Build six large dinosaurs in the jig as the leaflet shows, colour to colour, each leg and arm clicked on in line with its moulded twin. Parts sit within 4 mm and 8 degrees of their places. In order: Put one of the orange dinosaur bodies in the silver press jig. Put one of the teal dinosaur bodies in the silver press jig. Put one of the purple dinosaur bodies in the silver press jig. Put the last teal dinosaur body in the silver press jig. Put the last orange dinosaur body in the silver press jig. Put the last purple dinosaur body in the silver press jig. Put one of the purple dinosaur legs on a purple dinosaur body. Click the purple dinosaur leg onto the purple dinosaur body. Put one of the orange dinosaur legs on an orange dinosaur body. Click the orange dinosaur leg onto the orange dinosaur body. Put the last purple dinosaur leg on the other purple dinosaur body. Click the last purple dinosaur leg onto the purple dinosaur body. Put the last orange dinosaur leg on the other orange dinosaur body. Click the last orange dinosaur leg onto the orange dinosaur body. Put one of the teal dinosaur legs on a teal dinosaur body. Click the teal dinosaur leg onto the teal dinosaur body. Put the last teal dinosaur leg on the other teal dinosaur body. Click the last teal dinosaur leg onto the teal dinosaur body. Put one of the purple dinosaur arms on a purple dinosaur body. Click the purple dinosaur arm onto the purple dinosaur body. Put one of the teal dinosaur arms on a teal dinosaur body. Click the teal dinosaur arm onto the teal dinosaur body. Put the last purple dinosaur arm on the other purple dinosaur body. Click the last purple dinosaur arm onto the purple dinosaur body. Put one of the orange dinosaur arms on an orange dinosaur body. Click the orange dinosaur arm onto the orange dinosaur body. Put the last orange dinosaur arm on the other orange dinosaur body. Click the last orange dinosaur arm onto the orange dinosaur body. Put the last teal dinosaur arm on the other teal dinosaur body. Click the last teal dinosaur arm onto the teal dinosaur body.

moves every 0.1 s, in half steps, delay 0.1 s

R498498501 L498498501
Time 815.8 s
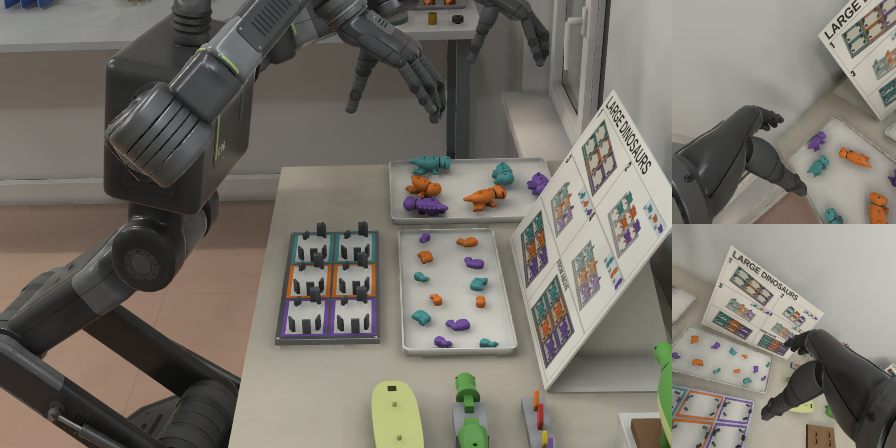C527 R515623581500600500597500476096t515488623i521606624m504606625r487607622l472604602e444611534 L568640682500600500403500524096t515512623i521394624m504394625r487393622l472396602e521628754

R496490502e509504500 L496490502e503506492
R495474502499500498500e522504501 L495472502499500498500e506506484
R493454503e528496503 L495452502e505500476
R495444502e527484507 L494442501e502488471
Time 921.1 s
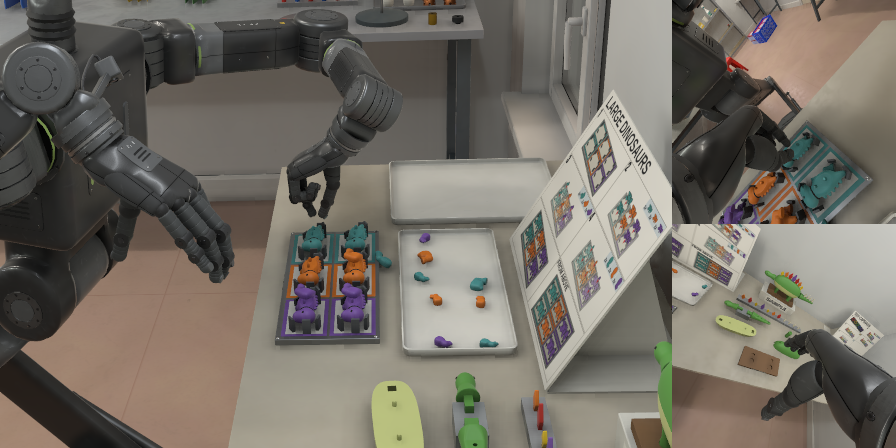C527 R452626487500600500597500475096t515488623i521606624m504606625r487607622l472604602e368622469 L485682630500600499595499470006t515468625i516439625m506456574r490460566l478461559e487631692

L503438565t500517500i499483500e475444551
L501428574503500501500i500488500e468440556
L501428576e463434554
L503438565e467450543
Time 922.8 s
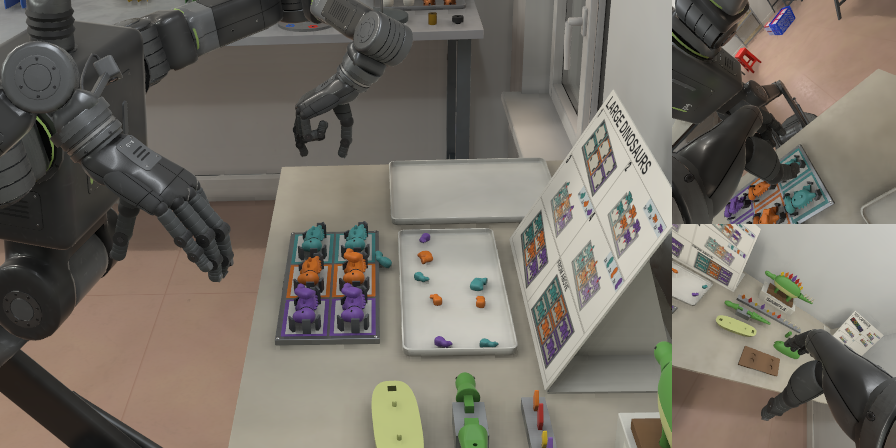C527 R451626487500600500597500475096t515488623i521606624m504606625r487607622l472604602e368622469 L490667644500600500600500500032t515486625i515421626m506456574r490460566l478461559e479615705

L555540427499402498500e507514492
L555542427498400501500e505516496
L557542428497400499500e502512499
L556542429499400498500e502510499
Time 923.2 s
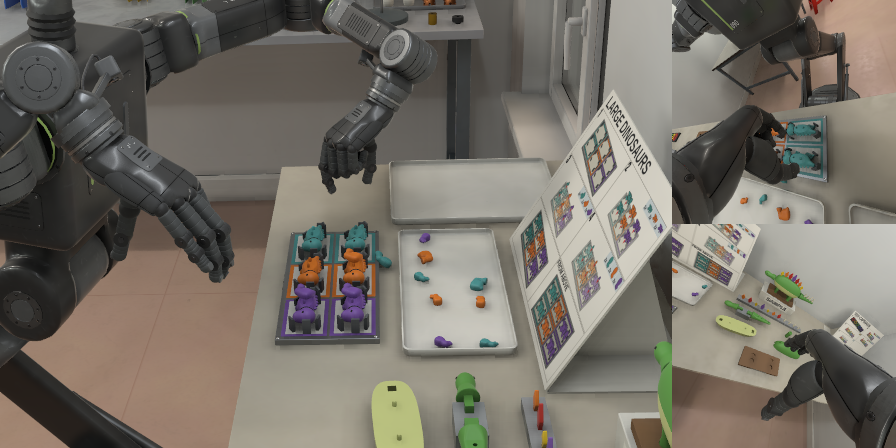C527 R452626487500600500597500475096t515488623i521606624m504606625r487607622l472604602e368622469 L501676629499600501578500563032t515486625i515421626m506456574r490460566l478461559e481617703

L551540433499406498500e503504497
L542530442497422497500
L529522458497444497500
L514516478498470496500
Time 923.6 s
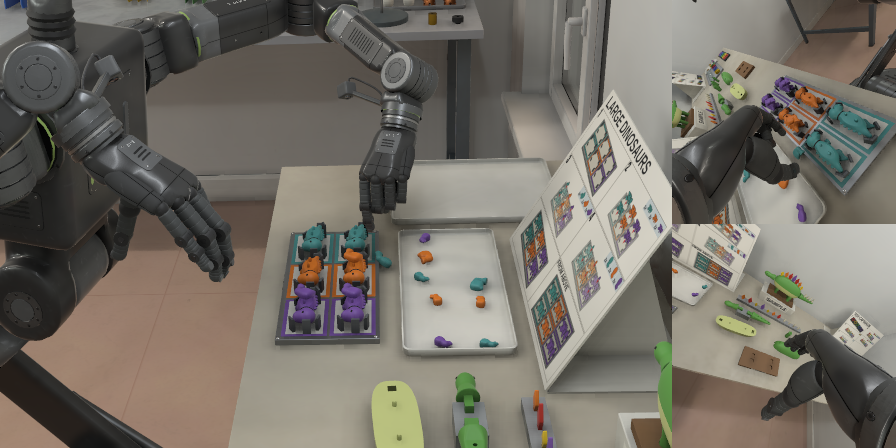C527 R452626487500600500597500475096t515488623i521606624m504606625r487607622l472604602e368622469 L511683616499600500529500596032t515486625i515421626m506456574r490460566l478461559e482618701

L506508493499488498500
L501502502
hold
hold
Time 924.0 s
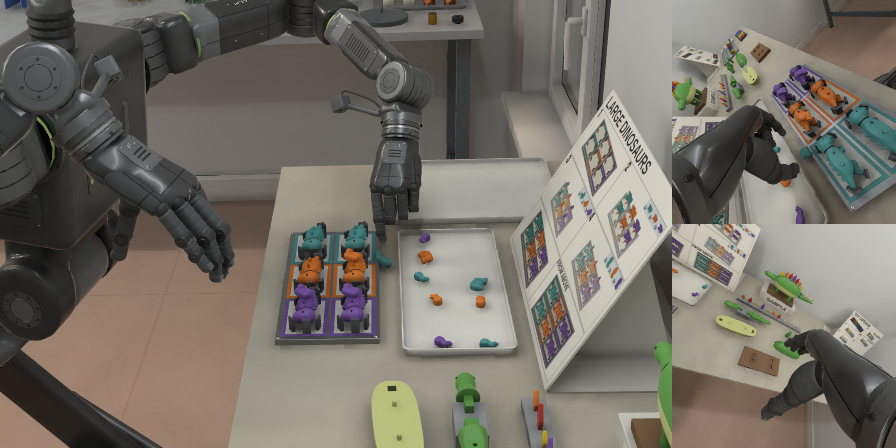C527 R452626487500600500597500475096t515488623i521606624m504606625r487607622l472604602e368622469 L512685614500600500520500598032t515486625i515421626m506456574r490460566l478461559e482618701

hold
L498508501t500494500i500506500
L498518501t500488500i500511500
L498524501t500496499i500503499r500500499
